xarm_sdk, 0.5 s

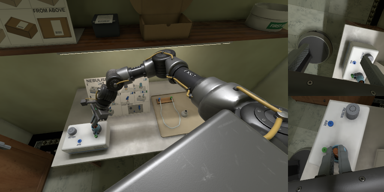R 501 54 182, -4 62 -79, 100 8 0, 10. L 418 355 322, 0 0 -100, 91 -43 0, 110. Base. Head -31 50. Camera 116 -39 749, 55 -33 -77, -51 -86 0
right.set_servo_cartesian([501.0, 54.1, 182.3, 179.8, -38.1, 94.5])
right.set_gripper_position(79)
left.set_servo_cartesian([418.1, 354.5, 321.7, 179.9, 0.2, 64.8])
left.set_gripper_position(850)
base.move(0.0, 0.0, 0.0)
head.move(-30.9, 50.1)

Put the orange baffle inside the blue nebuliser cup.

right.set_servo_cartesian([501.3, 53.9, 169.2, 179.8, -38.1, 94.5])
right.set_gripper_position(45)
left.set_servo_cartesian([417.9, 354.3, 321.8, 179.8, 0.2, 64.8])
